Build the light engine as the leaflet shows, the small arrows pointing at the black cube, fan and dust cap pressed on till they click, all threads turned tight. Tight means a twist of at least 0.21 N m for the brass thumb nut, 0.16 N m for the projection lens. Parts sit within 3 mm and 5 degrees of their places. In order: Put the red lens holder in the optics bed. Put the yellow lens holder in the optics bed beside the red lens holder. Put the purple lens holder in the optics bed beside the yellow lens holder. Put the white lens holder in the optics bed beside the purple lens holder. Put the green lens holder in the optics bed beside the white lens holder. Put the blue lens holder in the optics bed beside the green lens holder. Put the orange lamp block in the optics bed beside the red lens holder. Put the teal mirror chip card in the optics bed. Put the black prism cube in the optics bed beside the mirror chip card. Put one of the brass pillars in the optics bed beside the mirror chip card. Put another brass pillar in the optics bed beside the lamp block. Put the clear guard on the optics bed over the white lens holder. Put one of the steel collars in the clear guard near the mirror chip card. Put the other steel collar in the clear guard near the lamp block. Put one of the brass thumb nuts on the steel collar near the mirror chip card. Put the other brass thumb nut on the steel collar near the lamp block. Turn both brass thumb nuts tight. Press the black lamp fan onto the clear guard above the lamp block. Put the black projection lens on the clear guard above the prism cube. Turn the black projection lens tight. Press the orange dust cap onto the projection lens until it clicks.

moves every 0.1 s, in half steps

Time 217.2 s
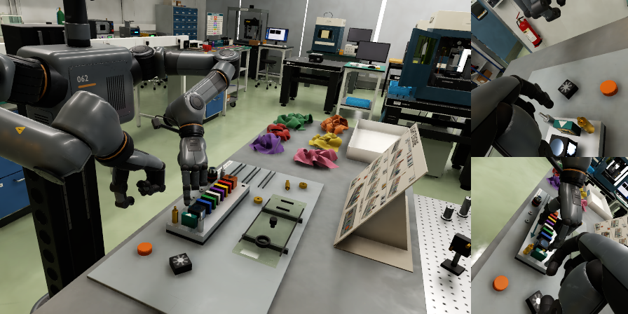C523 R460587390500600500552500585015t518525608i526568609m506544575r487540567e365526372 L480605433501600496468504595048t517496624i528407625m506456575r487459566e496541544

L568506560503466501500t500489500i499513500
L570508561502466499500t500487500i499513500
L570508561502466499500t500485500i499512500
L570508561503464501500t500490500i499512500
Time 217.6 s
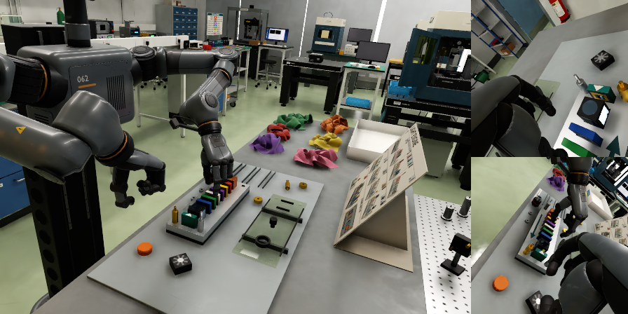C523 R461587390500600500552500585015t518525608i526568609m506544575r487540567e365526372 L493606445501600497448503585029t517483624i526421625m506456575r487459566e494540556

L569510562501464502500t500493500i499512500
L569510562500466500500t500504500i500502500e486496545
L569508562502466499500t501495499i500507499m500500498r500500499e486494536
L569510562503466501500t500498500i500502500m500501500r500501500e487494533
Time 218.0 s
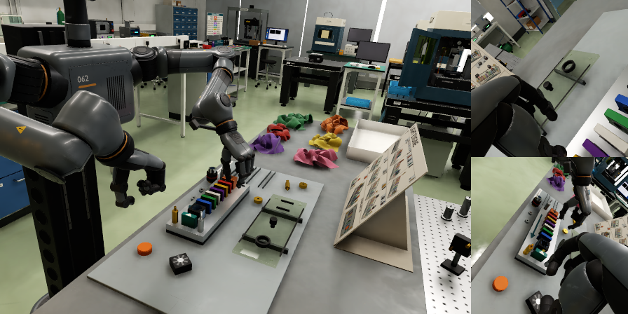C523 R461587390500600500552500585015t518525608i526568609m506544575r487540567e365526372 L510609460501600499425502567018t517478623i526431625m506456574r487459566e491540565

L570512561501464502500t500496499i499505499m500501500e487498533
L570510561500464500500t500490498i499510498m500500498r500500498e488496526
L569512562502466499500t500499500i500501500m500499500r500500501
L570512561502466499500t501494499i500505499m500500499r500500499
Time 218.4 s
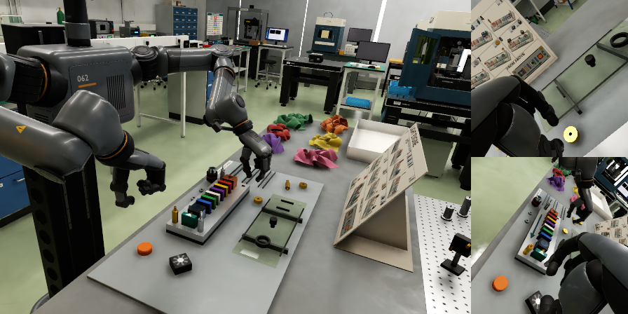C523 R461587390500600500552500585015t518525608i526568609m506544575r487540567e365526372 L525611473501600500411501545009t517472623i525437624m506456573r487460566e488539572

L569518562501466502500t500504501i501494501m500500502r500500502
L569522562501466502500r500500501
L570528561500464500500
L570528561500464500500i500498501
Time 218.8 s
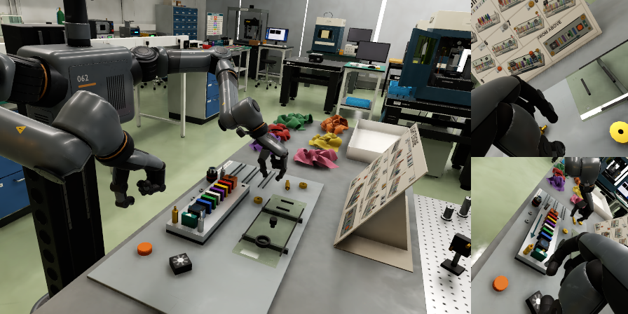C523 R460587390500600500552500585015t518525608i526568609m506544575r487540567e365526372 L539616485500600500403500523013t517474623i525433624m506456575r487460567e487541575

L568528560500466500500e501506497
L564526557502468499500
L554520547502474499500
L540516536500480500500
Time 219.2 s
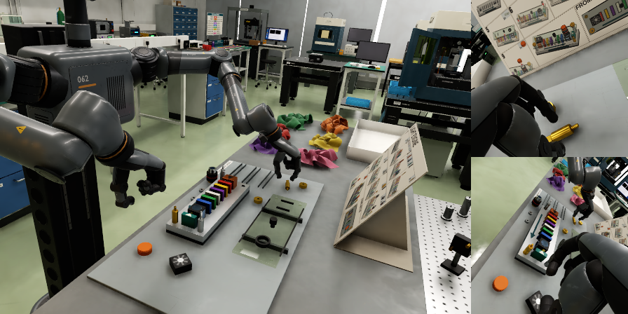C523 R461587390500600500552500585015t518525608i526568609m506544575r487540567e365526372 L553622498499600500400499499014t517475623i525432625m506456575r487460567e487543574

L521508521500488500500
hold
hold
hold
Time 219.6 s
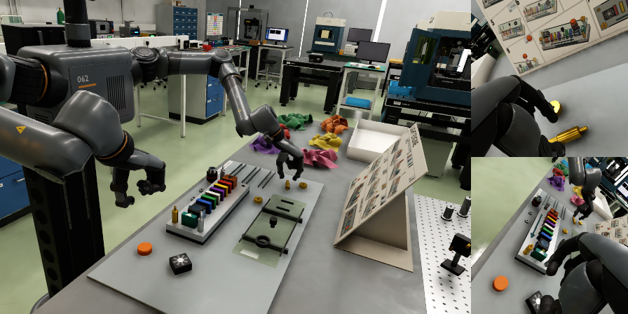C523 R461587390500600500552500585015t518525608i526568609m506544575r487540567e365526372 L555622499499600500400499495014t517475623i525432625m506456575r487460567e488544574

hold
hold
L500508500
L500518500
L500524500
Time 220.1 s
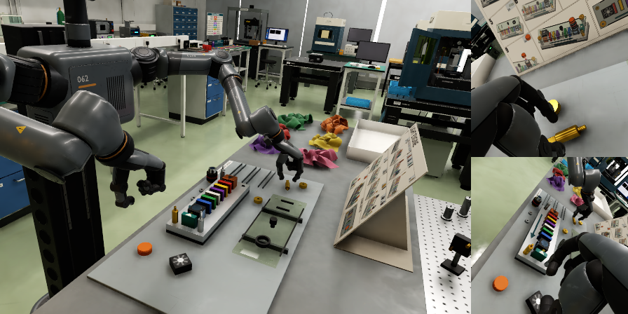C523 R460587390500600500552500585015t518525608i526568609m506544575r487540567e365526372 L555624499499600500400499495014t517475623i525432625m506456575r487460567e488545573

L502526499t500497500i500503500
L502524499i500504499r500500499
L500518500t500493499i499508498m500500497r500500497
L498510501t500499500i500501500m500499500r500499500
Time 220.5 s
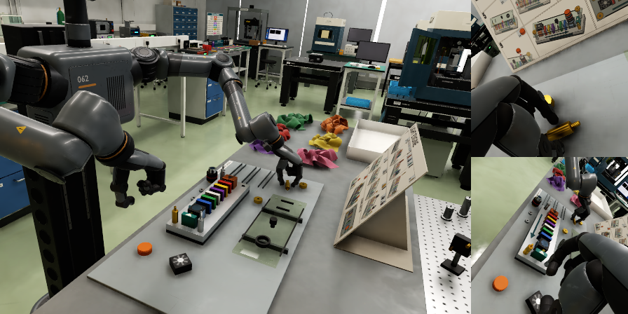C523 R461587390500600500552500585015t518525608i526568609m506544575r487540567e365526372 L555629499499600500400499495009t517472623i525436624m506456574r487460566e488547572

Lt500497499i500503499m500500499r500499500
Lt501495499i500505499m500500497r500500498
Lr500500497
Lt500496499r500500497
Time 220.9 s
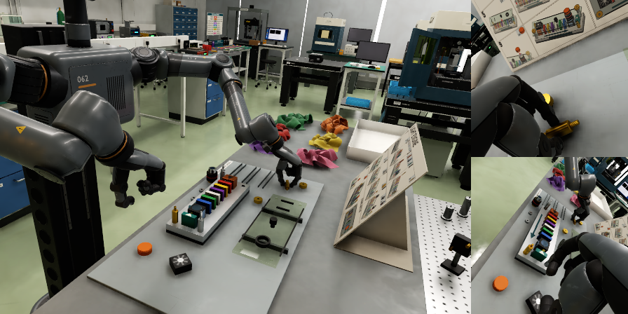C523 R460587390500600500552500585015t518525608i526568609m506544575r487540567e365526372 L555630499499600500400499495004t517469622i525440624m506456572r487459565e488548572

Lt500496499i500504499m500500497r500500497
Lm500500497r500500497
Lm500500497
Lt501496499i500504499m500500497r500500497
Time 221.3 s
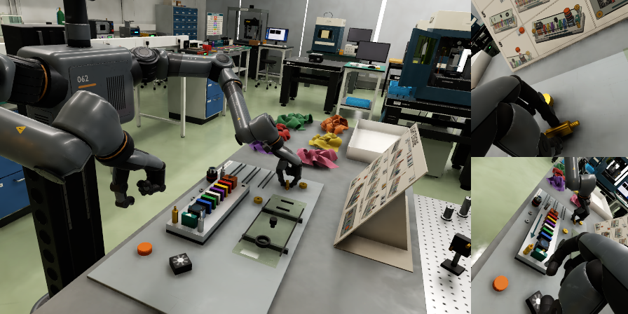C523 R461587390500600500552500585015t518525608i526568609m506544575r487540567e365526372 L555630499499600500400499495003t517468622i525440624m506456568r487459560e488548572

Lm500500497
Lm500500497r500499497
hold
Li500505499m500499498
